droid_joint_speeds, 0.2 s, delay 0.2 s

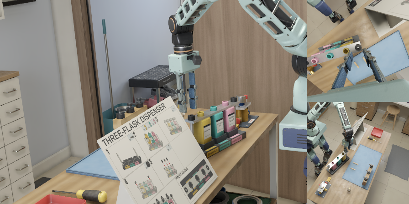R joints -50 41 -70 112 44 62 158, 461 -20 196, -3 0 -100, 31 95 -1, 40. Torso joints 438. Base. Camera -252 1525 694, 46 -84 -27, -88 -46 -8

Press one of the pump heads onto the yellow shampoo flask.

[0.63, 0.18, 0.52, -0.70, -0.37, 0.16, -1.42, 0.71, 0.000, 0.000, 0.000, 0.00]
